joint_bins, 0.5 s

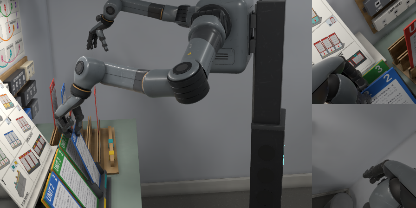R joints 58 61 -34 61 -127 71 -149, 723 -394 357, 0 0 -100, 91 -42 0, 96, tips 17 -13 122, 29 106 123, 6 107 125, -18 107 121. L joints -8 69 -9 125 44 -72 55, 474 378 211, -17 -9 -98, -93 -31 19, 0, tips 17 -39 123, 24 -53 124, 6 -52 124, -14 -43 56. Torso joints 767. Base. Camera -176 1572 689, 29 -92 -28, -96 -29 -4

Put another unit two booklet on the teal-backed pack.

128 128 128 128 128 128 128 255 128 128 128 128 128 128 128 128 128 128 128 128 126 129 130 130 129 127 129 0 124 154 141 129 113 135 128 115 135 128 128 128 128 128 128 128
